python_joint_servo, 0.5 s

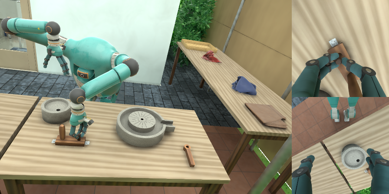R joints 138 55 -67 115 120 -98 4, 369 -46 242, 0 0 -100, 0 100 0, 126, tips 0 -75 146, 12 74 147, -12 74 147. L joints 134 66 -116 81 -65 69 28, 601 269 54, 0 1 -100, 99 -11 0, 4, tips 0 10 144, 12 -12 145, -12 -10 145. Torso joints 357. Base. Camera 1233 716 778, -84 -19 -51, -32 93 17
right.servo_j([2.405, 0.964, -1.175, 2.005, 2.092, -1.710, 0.078])
right.gripper.move(0.126)
right.move_thumb(0.000, -0.075, 0.146)
right.move_index(0.012, 0.074, 0.147)
right.move_middle(-0.012, 0.074, 0.147)
left.servo_j([2.337, 1.145, -2.031, 1.421, -1.132, 1.209, 0.484])
left.gripper.move(0.004)
left.move_thumb(0.000, 0.010, 0.144)
left.move_index(0.012, -0.012, 0.145)
left.move_middle(-0.012, -0.010, 0.145)
torso.move(0.357)
base.move(0.000, 0.000, 0.000)

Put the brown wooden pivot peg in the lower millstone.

left.servo_j([2.390, 1.167, -2.009, 1.417, -1.117, 1.283, 0.477])
left.gripper.move(0.001)
left.move_thumb(0.000, 0.000, 0.139)
left.move_index(0.012, -0.003, 0.142)
left.move_middle(-0.012, -0.004, 0.142)
